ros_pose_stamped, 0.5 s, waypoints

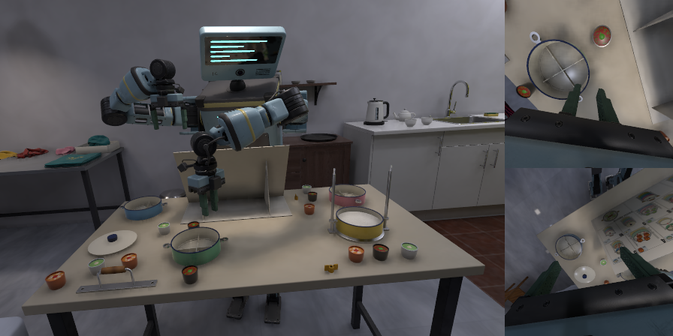R 319 -223 1165, 0 -1 -100, 0 100 -1, 110. L 557 5 933, 0 0 -100, -91 41 0, 30. Base. Camera 1267 304 1287, -94 -21 -29, -20 98 -5
right_pose: {position: {x: 0.3186, y: -0.2231, z: 1.1648}, orientation: {x: -0.001, y: 1.000, z: -0.004, w: 0.002}}
right_gripper: {position: 0.1100}
left_pose: {position: {x: 0.5566, y: 0.0047, z: 0.9327}, orientation: {x: 0.541, y: -0.841, z: 0.002, w: 0.001}}
left_gripper: {position: 0.0301}
base: {forward: 0.0000, left: 0.0000, turn_left: 0.000}

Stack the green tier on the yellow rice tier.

right_pose: {position: {x: 0.3188, y: -0.2232, z: 1.1647}, orientation: {x: -0.001, y: 1.000, z: -0.004, w: 0.002}}
left_pose: {position: {x: 0.5598, y: 0.0064, z: 0.8635}, orientation: {x: 0.541, y: -0.841, z: -0.005, w: 0.000}}
